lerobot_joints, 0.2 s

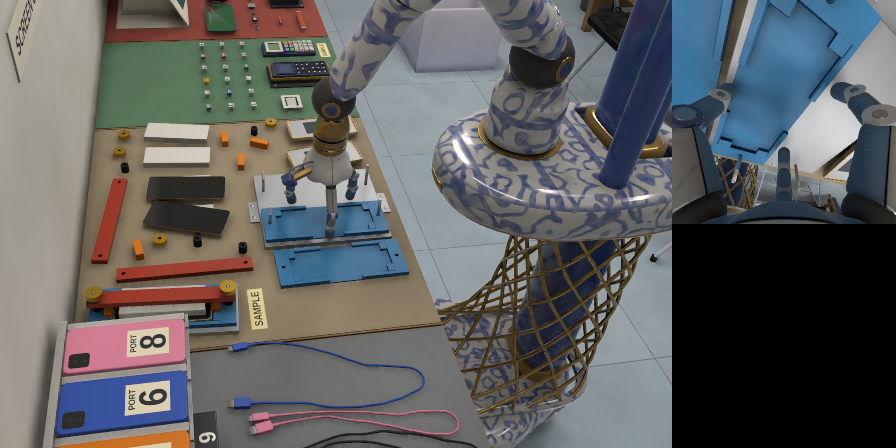R joints -27 39 -24 122 28 25 73, 441 28 30, 0 -7 -100, -1 -100 7, 114, tips 0 -64 146, 56 32 146, -56 33 147. Torso joints 580. Base. Camera 670 1032 892, -19 -73 -66, -98 19 7
{"j1.pos": -27.3, "j2.pos": 39.5, "j3.pos": -24.1, "j4.pos": 121.5, "j5.pos": 27.8, "j6.pos": 24.9, "j7.pos": 72.9, "grip.pos": 80, "thumb_x.pos": 0.0, "thumb_y.pos": -64.3, "thumb_z.pos": 146.4, "index_x.pos": 56.3, "index_y.pos": 32.2, "index_z.pos": 146.5, "middle_x.pos": -56.5, "middle_y.pos": 32.7, "middle_z.pos": 146.8, "t1.pos": 579.5, "forward.pos": 0.0, "left.pos": 0.0, "turn_left.pos": 0.0}

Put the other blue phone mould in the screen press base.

{"j1.pos": -27.3, "j2.pos": 39.5, "j3.pos": -24.1, "j4.pos": 121.5, "j5.pos": 27.8, "j6.pos": 24.9, "j7.pos": 72.9, "grip.pos": 80, "thumb_x.pos": 0.0, "thumb_y.pos": -64.4, "thumb_z.pos": 146.4, "index_x.pos": 56.3, "index_y.pos": 32.3, "index_z.pos": 146.2, "middle_x.pos": -56.1, "middle_y.pos": 32.1, "middle_z.pos": 146.8, "t1.pos": 579.6, "forward.pos": -0.1, "left.pos": 0.1, "turn_left.pos": 0.0}
